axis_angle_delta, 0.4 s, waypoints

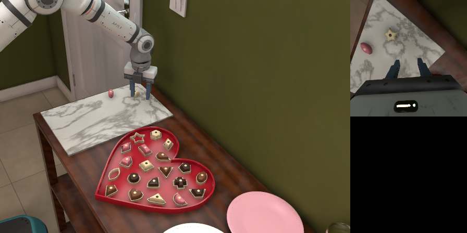R 685 100 852, 0 0 -100, 78 -62 0, 48. Base. Camera 270 -938 1657, 38 68 -63, 90 -43 8

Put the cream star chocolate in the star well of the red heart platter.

position: 1.1 8.3 -1.9; rotation: 0.02 0.00 1.00 16.9
base: 0.0 0.0 0.0
